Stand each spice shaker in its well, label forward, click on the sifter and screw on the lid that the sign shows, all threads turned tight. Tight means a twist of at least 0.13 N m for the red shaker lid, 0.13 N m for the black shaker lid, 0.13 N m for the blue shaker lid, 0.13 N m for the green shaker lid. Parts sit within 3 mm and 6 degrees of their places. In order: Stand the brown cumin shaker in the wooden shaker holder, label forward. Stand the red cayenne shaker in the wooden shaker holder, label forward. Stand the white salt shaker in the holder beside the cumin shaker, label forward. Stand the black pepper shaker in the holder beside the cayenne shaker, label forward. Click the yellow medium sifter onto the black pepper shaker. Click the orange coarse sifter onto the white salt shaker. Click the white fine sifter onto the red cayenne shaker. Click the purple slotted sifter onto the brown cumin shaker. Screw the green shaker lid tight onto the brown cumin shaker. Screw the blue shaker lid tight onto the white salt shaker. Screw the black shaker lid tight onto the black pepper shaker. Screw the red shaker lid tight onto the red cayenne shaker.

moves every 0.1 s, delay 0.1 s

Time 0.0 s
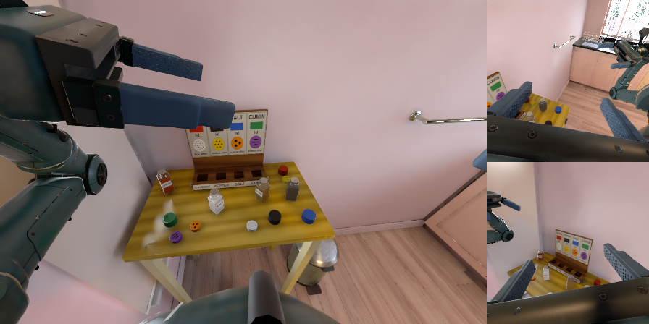C538 R568520290434508575571472565110e612591252 L493513296587529539537512408110e416556311

hold
B500499501
B500496505
B500491509
B500487514
B500483519
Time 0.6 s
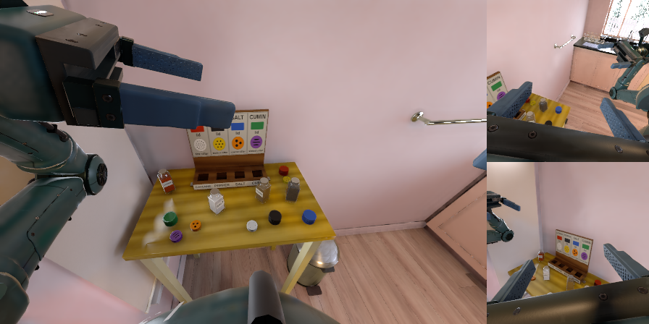C538 R568520290434508575571472565110e612591252 L493513296587529539537512408110e417556311

B501479523
B501475527
B501472530
B501469534
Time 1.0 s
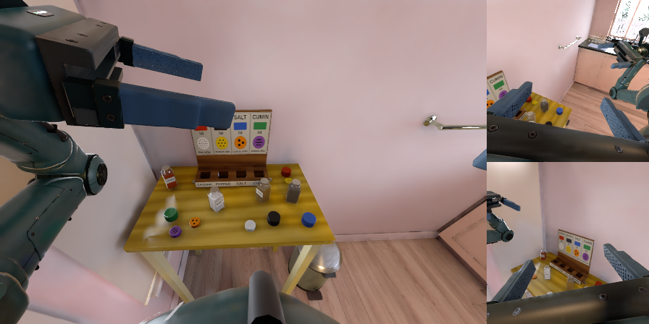C538 R568520290434508575571472565110e612591252 L493513296587529539537512408110e417556311

B501468536
B502466538
B502463540
B502462541
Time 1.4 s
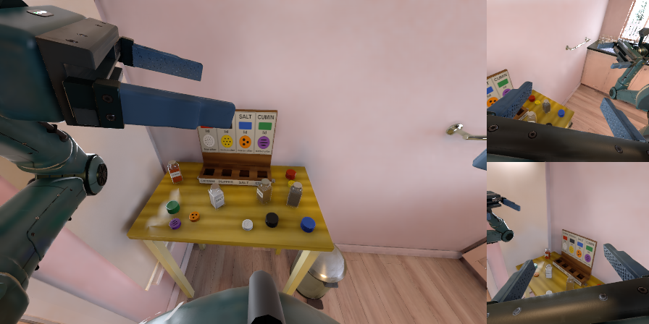C538 R568520290434508575571472565110e614591254 L493513296587529539537512408110e417556310

B501462542
B502462542
B502462542
B502463541
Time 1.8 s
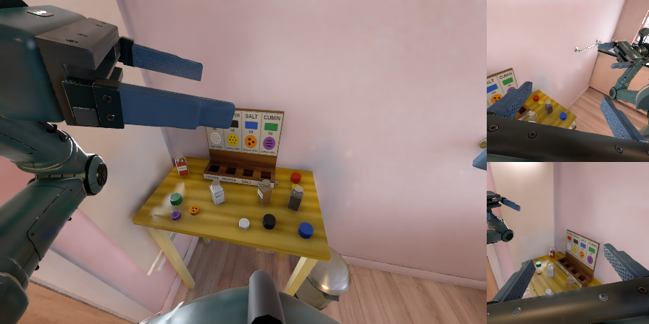C538 R568520290434508575571472565110e612591252 L493513296587529539537512408110e416556311

B501464539
B501466537
B501469535
B501471532
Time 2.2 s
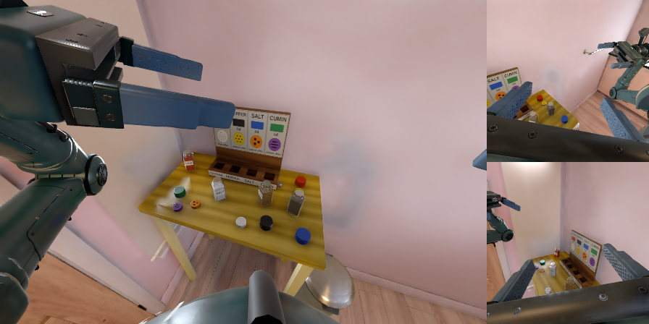C538 R568520290434508575571472565110e612591252 L493513296587529539537512408110e416556311

B501474528
B501478524
B501482520
B500485516
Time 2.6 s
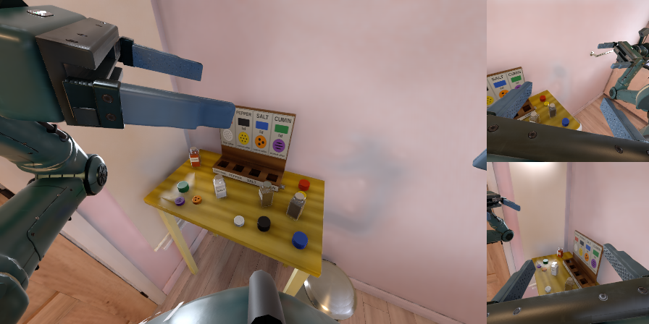C538 R568520290434508575571472565110e612591252 L493513296587529539537512408110e416556311

B500489512
B500494507
hold
hold
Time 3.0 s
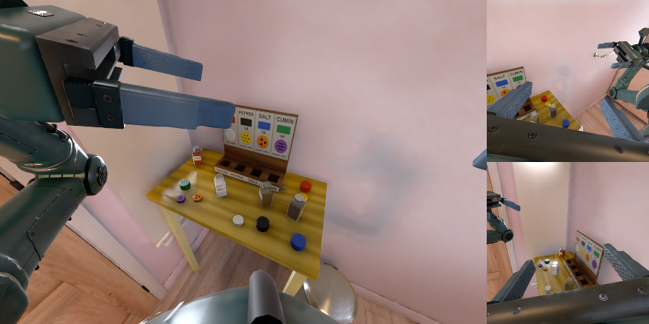C538 R568520290434508575571472565110e612591252 L493513296587529539537512408110e416556311

hold
hold
hold
hold
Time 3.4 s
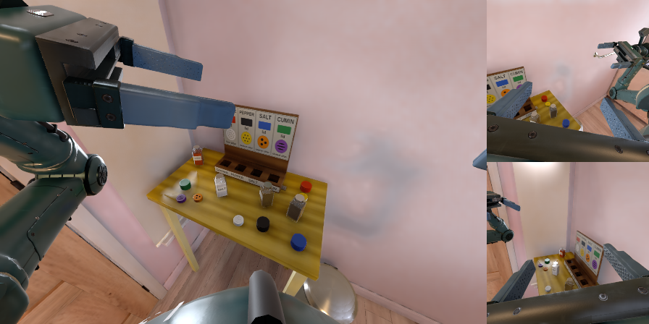C538 R568520290434508575571472565110e612591252 L493513296587529539537512408110e416556311

L505512508499502501460
L511524516498505502460
L514535523497507502460
L514541527497507503461
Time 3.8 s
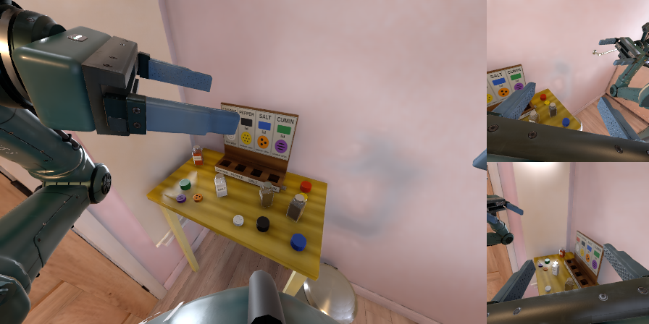C538 R568520290434508575571472565110e612591252 L495518300588531535533511406096e417563310

L513544528497508503500
L513545529497508504500
L513544529498508504500
L514544528498508504500e506527482
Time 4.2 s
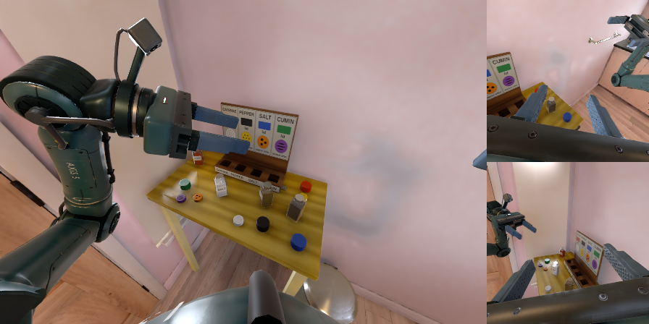C538 R568520290434508575571472565110e612591252 L502539313590538521520508402057e417586298

L513544528498508504500e508522485
L513545529498508504500e507516489
L513544529498507504500
L513544529498507504500
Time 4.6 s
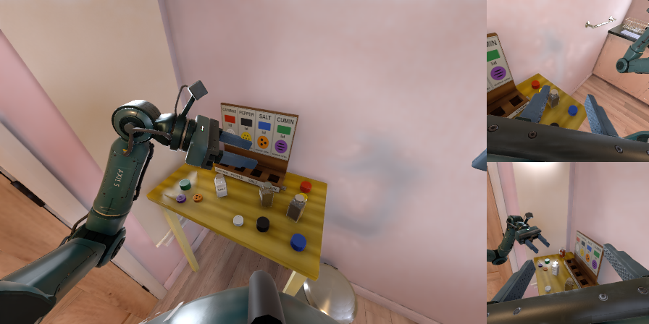C538 R568520290434508575571472565110e612591252 L507556323590543510509506401057e420592294

L513544529498508504500
L513544528498508504500
L513543528499508505500
L512543529499507505500
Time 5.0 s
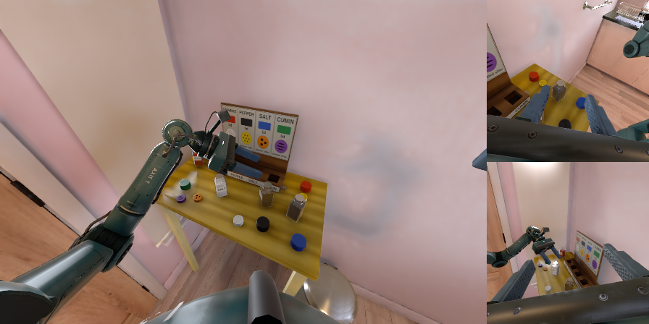C538 R568520290434508575571472565110e612591252 L513575336588548498496502400057e424594294

L512543529499507504500e521496510
L512542528500507504500e523495511
L510536523500506504500e521492511
L507528518500504503500
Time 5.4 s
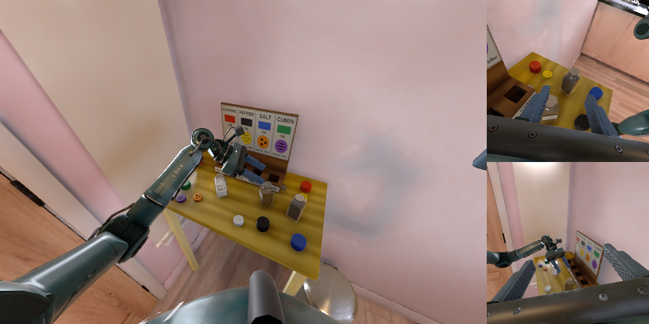C538 R568520290434508575571472565110e612591252 L518594348584553487484500401057e433592298

L504516511500502502500
hold
hold
hold
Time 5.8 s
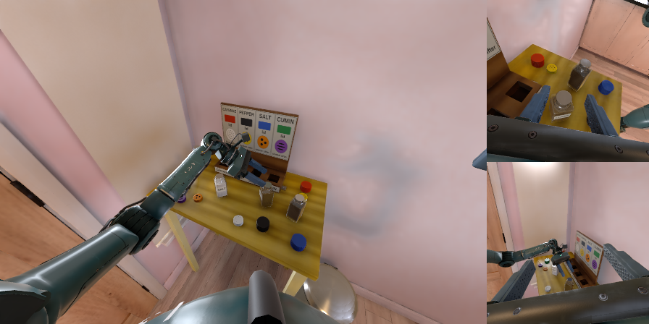C538 R568520290434508575571472565110e612591252 L521602353581556483480500402057e438590301

hold
L504512500500500501500
L509524500501500501500
L510526500
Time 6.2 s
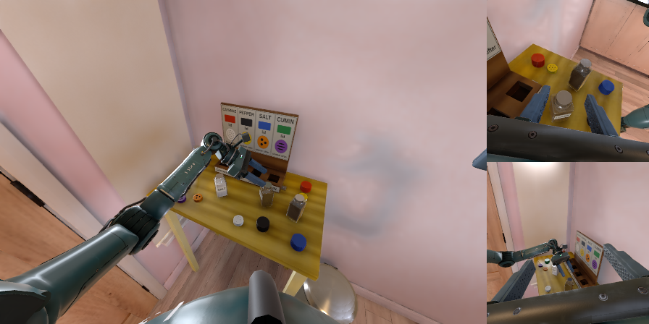C538 R568520290434508575571472565110e612591252 L521603353581557484480500402057e438590301

L508519500
L504511499
hold
L500500500
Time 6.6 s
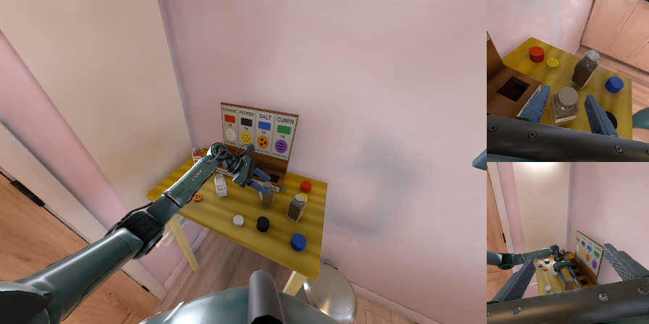C538 R568520290434508575571472565110e612591252 L525612352581557484480500402057e441592299

L500500500500500500460
L500500500500500500460
L500499500500500500460
L500499500500500500460
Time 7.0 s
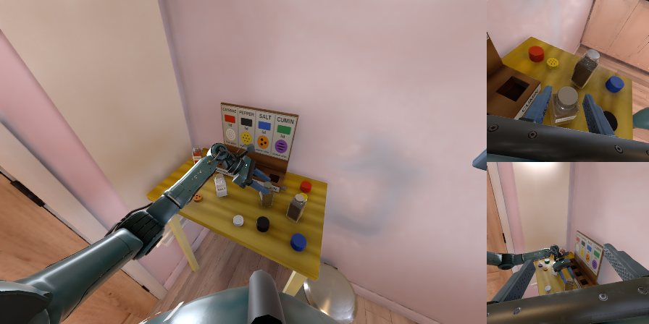C538 R568520290434508575571472565110e612591252 L524612352581557484480500402046e440592299

L500500500500500500463
hold
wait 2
L501488502500498500500
L503476505500495500500
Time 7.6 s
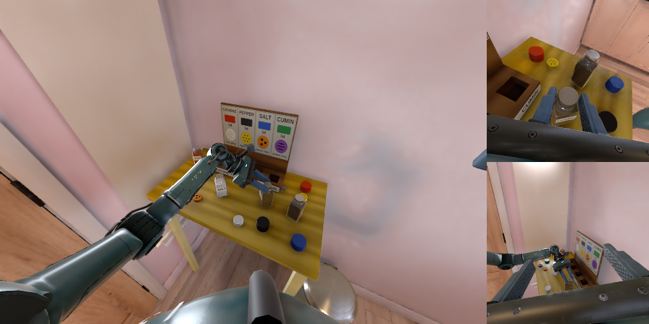C538 R568520290434508575571472565110e612591252 L524612352581557484480500402036e440592299

L505472510500489500500
L507476514500485500500
L508479517500482500500e503501500
L508482518500481500500
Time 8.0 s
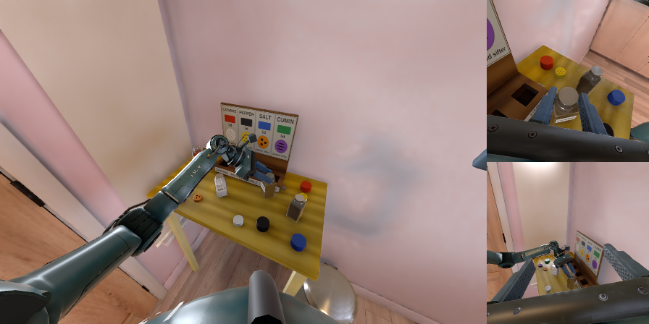C538 R568520290434508575571472565110e612591252 L527602356582557496495500400036e439591300

L508486518500481499500
L508488518501482499500
L507491518500481500500
L507494518500481500500
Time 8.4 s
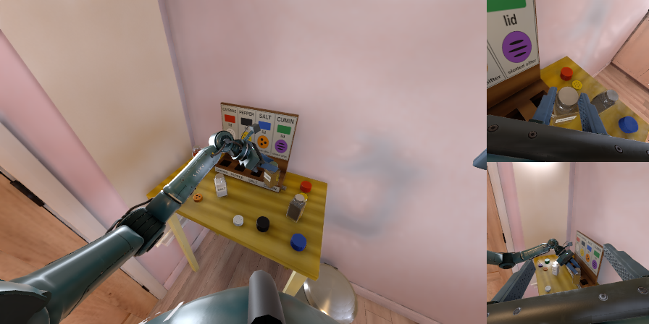C538 R568520290434508575571472565110e612591252 L530595364580557519522501403036e441591300

L507497517500481500500
L506500516500482500500e514504497
L506505517500481500500
L506509517500482500500
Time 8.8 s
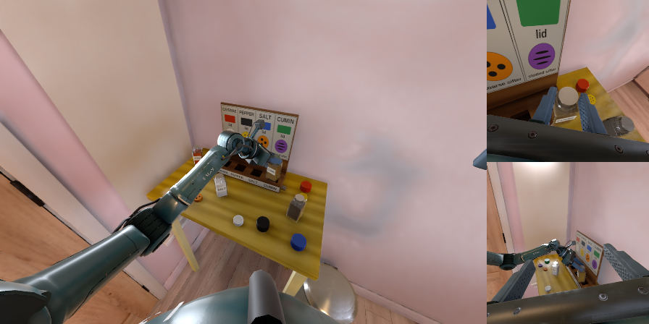C538 R568520290434508575571472565110e612591252 L533593372571556543551501414036e448592299

L505512514501485500500
L503512510501488500500
L501508505500493500500
L500502502
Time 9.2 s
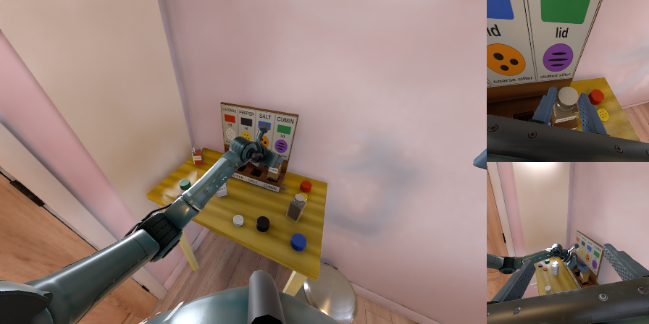C538 R568520290434508575571472565110e612591252 L535598378561556556567502426036e452593298

hold
hold
L501502500
L501505500
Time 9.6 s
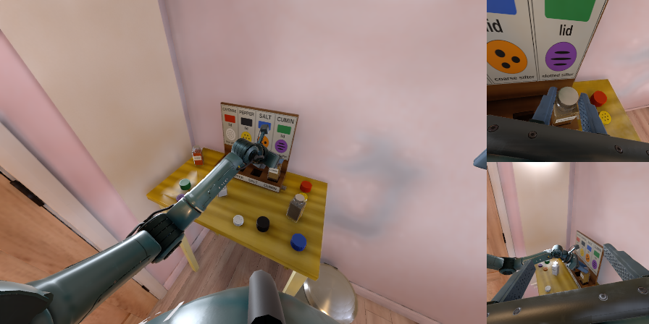C538 R568520290434508575571472565110e612591252 L535598378560556557569501427036e452593297

L500509499
L500510499
L499507500
hold
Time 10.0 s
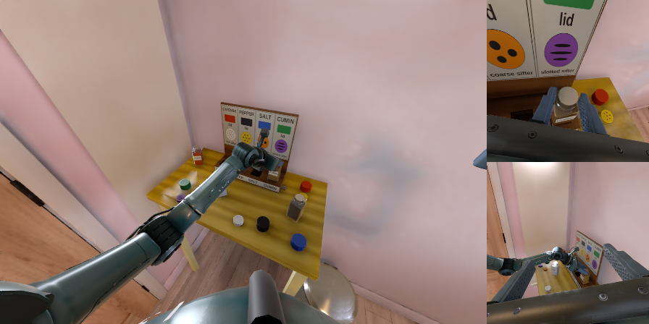C538 R568520290434508575571472565110e612591252 L536602378560556557568502427036e452594296

hold
hold
L500507500
L500514500
L500514500
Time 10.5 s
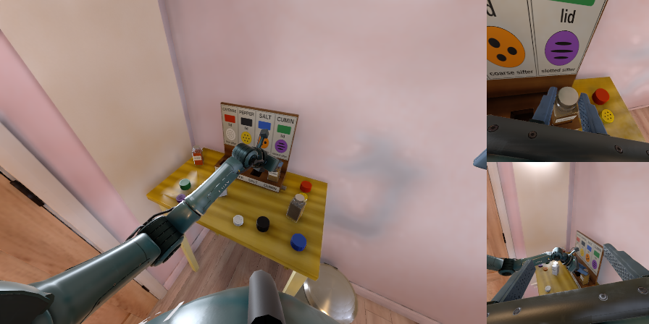C538 R568520290434508575571472565110e612591252 L536603378560556557568501427036e452595296

L500509500500500500519
L500505500
hold
hold
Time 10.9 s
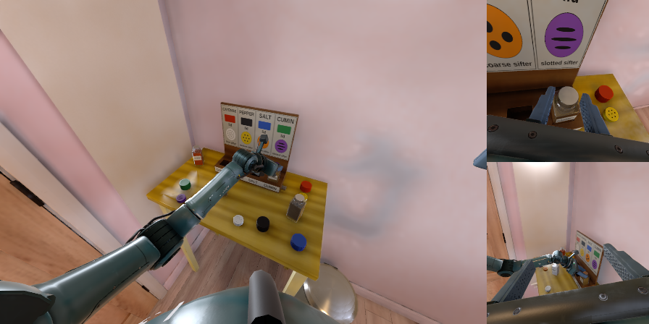C538 R568520290434508575571472565110e612591252 L536608378560556557568501427050e452596295

hold
hold
L495491496
L489483494
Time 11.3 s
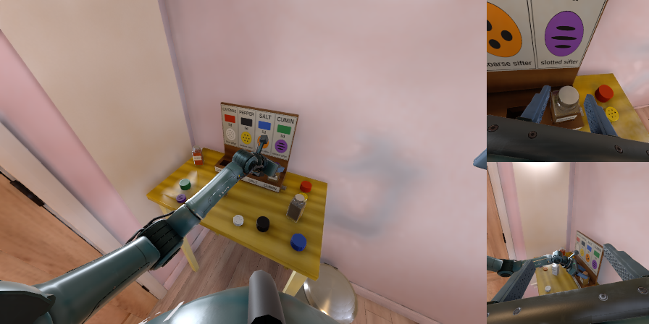C538 R568520290434508575571472565110e612591252 L535608378560556557568501427055e452596295

L480484500500497500500
L471489508500495500500
L461493515501493499500
L454494520501491499500e481502497
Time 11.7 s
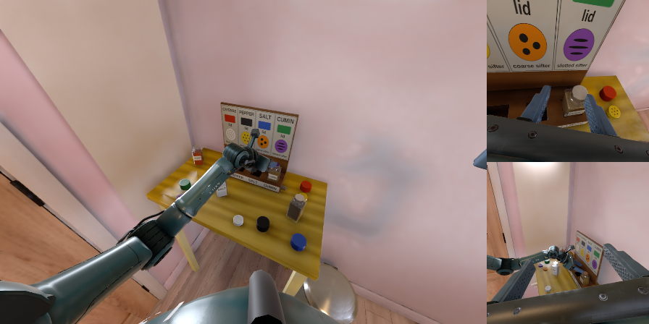C538 R568520290434508575571472565110e612591252 L523601380556555561573502432055e444596295

L451495521500490499500
L449496521500489500500
L449498521501489500500
L450499521501490500500
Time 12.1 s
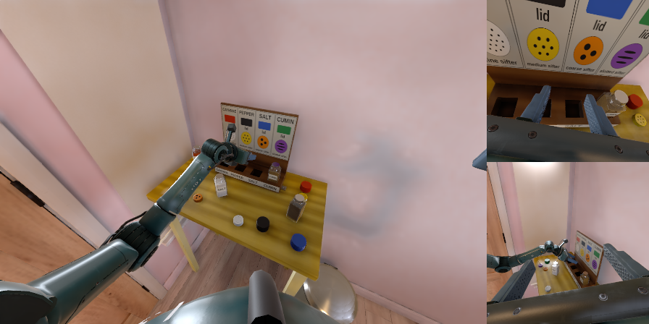C538 R568520290434508575571472565110e612591252 L504600388548555569582501442055e438597295

L449500521501490499500
L450500521501490499500
L450500520501490500500
L449500520501490500500
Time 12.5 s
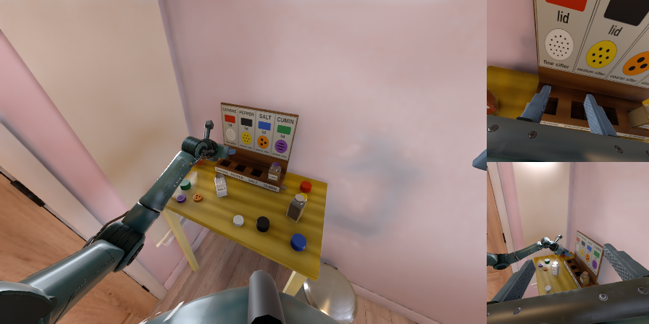C538 R568520290434508575571472565110e612591252 L483600398538553576589501455055e429596294

L449501520501489500500
L449502520501489500500
L450502520501490500500e492495502
L451503520501490499500
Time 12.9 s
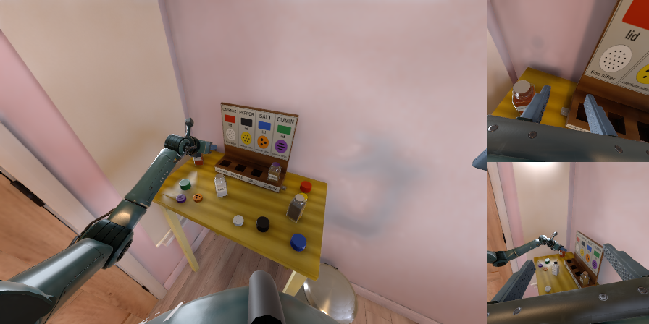C538 R568520290434508575571472565110e612591252 L458600408524552582596502471055e422593295

L459503517501492500500
L469502512500494500500
L482500506500496500500
L494500502
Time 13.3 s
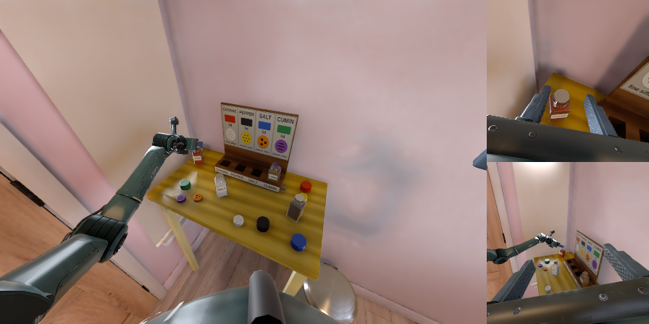C538 R568520290434508575571472565110e612591252 L445601414517552584598501480055e420590296

hold
hold
hold
hold
L501511505
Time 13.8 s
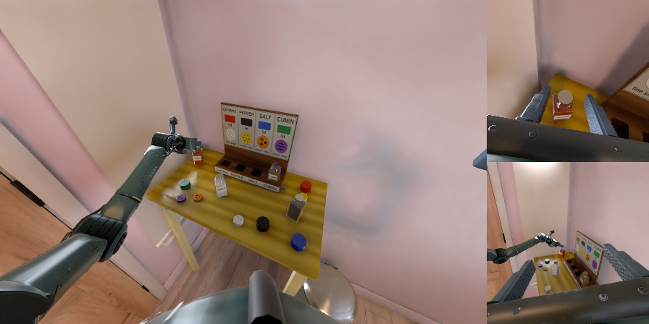C538 R568520290434508575571472565110e612591252 L444601414516551584598501480055e420590296

L502522510
L502524511
L501519509
L501511504
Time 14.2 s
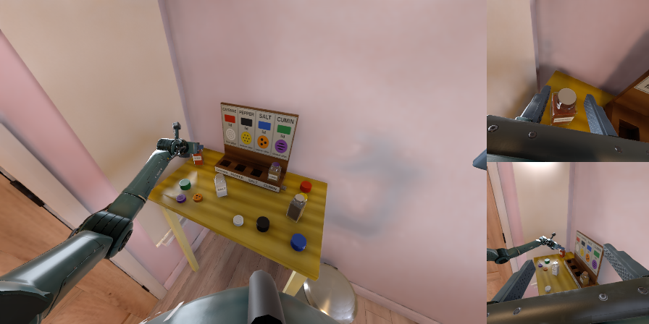C538 R568520290434508575571472565110e612591252 L445609417516551584598501480055e423590298

hold
L500500500
L500500500500500500460
L500500500500500500460
L500500500500500500460
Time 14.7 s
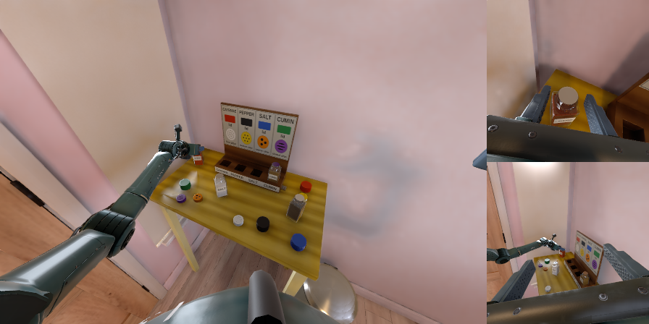C538 R568520290434508575571472565110e612591252 L445611418516551584598501480054e424589298

L500500500500500500460
L500500500500500500463
hold
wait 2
L503488499500501500500
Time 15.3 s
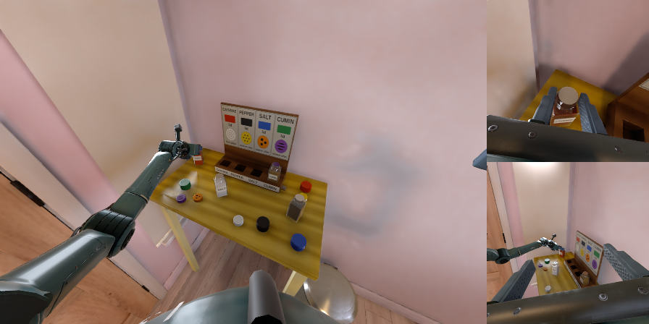C538 R568520290434508575571472565110e612591252 L445611418516551584598501480036e424589298

L509476498500504500500
L523470494500509500500
L536473488500515500500
L543478485500518500500
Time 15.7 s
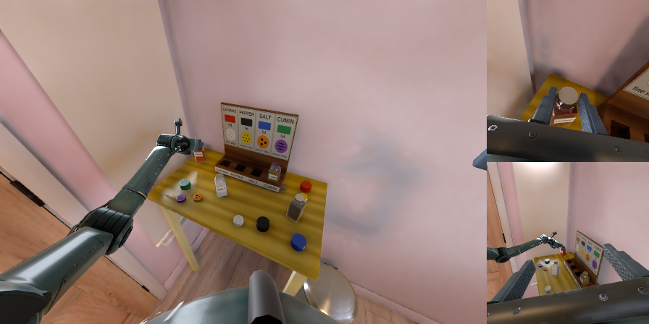C538 R568520290434508575571472565110e612591252 L450603417522552583596501474036e423588299

L545483485500519500500
L546491485500519500500
L544497485501518500500
L538504487500516500500e511503501
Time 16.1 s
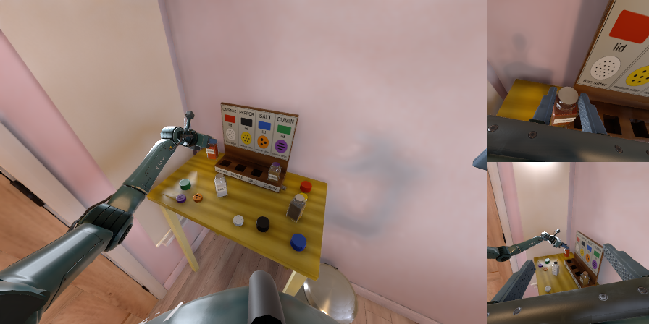C538 R568520290434508575571472565110e612591252 L469596410543552574586501449036e424586300

L529508490500512500500e511503501
L517507494500507499500
hold
hold
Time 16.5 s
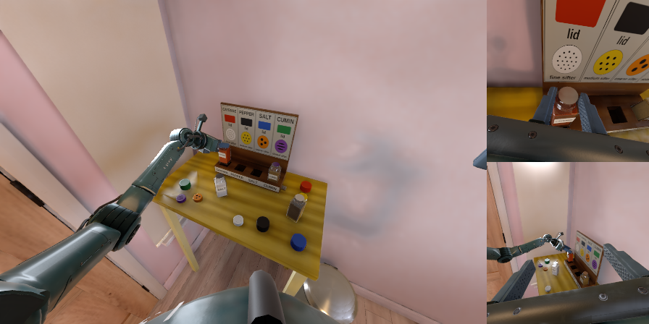C538 R568520290434508575571472565110e612591252 L481598405555552565576501434036e427587301

L499500500500500500500
hold
hold
L500502500500501500500
L500506500
